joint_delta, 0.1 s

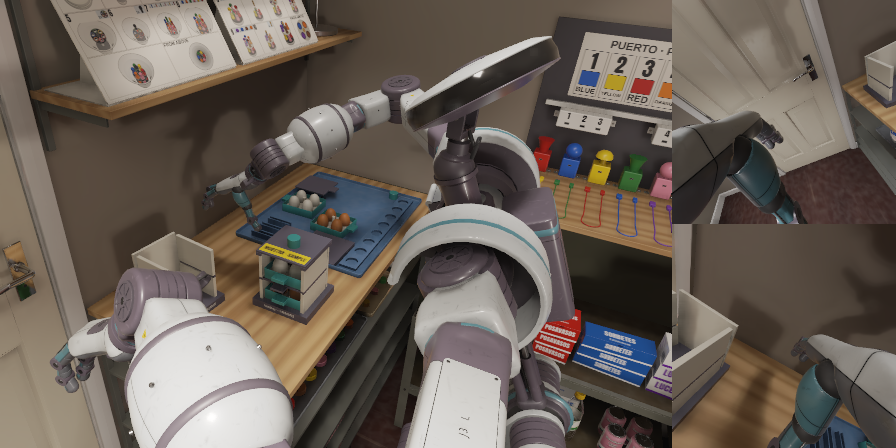R joints 125 61 -113 116 48 -64 82, 730 -300 180, 4 0 -100, 97 -24 4, 119, tips 21 -37 137, 30 153 137, 5 154 139. L joints 82 95 -52 133 70 -64 45, 547 417 304, 1 0 -100, -100 -1 -1, 119, tips 22 14 152, 30 -130 154, 6 -130 154. Torso joints 472. Base. Camera 99 837 931, 23 -83 -51, -95 -29 5

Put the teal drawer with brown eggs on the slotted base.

R507560479525490521472500t500500499i500500500m500500500 L500500501500500498500500 B500500500
